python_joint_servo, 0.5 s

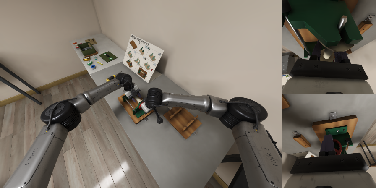R joints 83 27 -94 102 -105 75 -139, 522 -47 98, 17 12 -98, -59 80 0, 0. L joints 78 17 -85 64 -79 75 77, 619 24 88, -13 -40 -91, 56 -78 26, 39. Torso joints 349. Base. Head -1 52. Camera 234 -1 631, 61 -1 -79, -1 -100 0
right.servo_j([1.454, 0.465, -1.645, 1.784, -1.841, 1.310, -2.423])
right.gripper.move(0.000)
left.servo_j([1.361, 0.291, -1.485, 1.121, -1.378, 1.303, 1.341])
left.gripper.move(0.039)
torso.move(0.349)
base.move(0.000, 0.000, 0.000)
head.move(-0.014, 0.912)

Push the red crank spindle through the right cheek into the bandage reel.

right.servo_j([1.467, 0.482, -1.638, 1.815, -1.831, 1.323, -2.411])
left.servo_j([1.374, 0.296, -1.481, 1.130, -1.371, 1.315, 1.349])
left.gripper.move(0.044)
head.move(-0.012, 0.912)
